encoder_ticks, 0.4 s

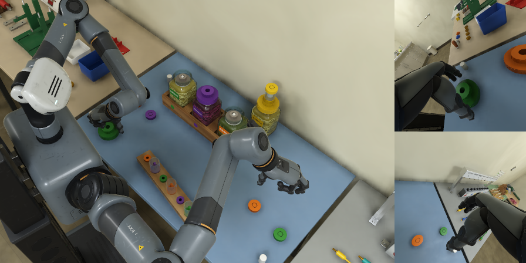R joints 131 113 -121 129 72 -85 81, 499 -421 251, -1 0 -100, 71 -70 -1, 85, tips 17 -4 124, 28 97 125, 6 98 124, -13 40 66. L joints 96 64 -105 134 -78 96 24, 259 185 46, 1 0 -100, 50 -87 0, 88, tips 17 6 124, 28 -99 125, 6 -99 125, -13 -40 67. Torso joints 550. Base. Camera -1 -706 1207, 35 47 -81, 81 -58 1
3543,3331,672,3511,2862,1082,2974,85,17,-4,124,28,97,125,6,98,124,-13,40,66,3144,2781,849,3578,1158,3138,2319,88,17,6,124,28,-99,125,6,-99,125,-13,-40,67,550,0,0,2048

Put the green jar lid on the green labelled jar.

3543,3328,671,3510,2862,1081,2977,85,17,-4,124,28,97,125,6,98,124,-13,40,66,3135,2781,842,3577,1145,3132,2318,88,17,5,124,28,-98,125,6,-100,125,-13,-40,67,550,0,0,2048
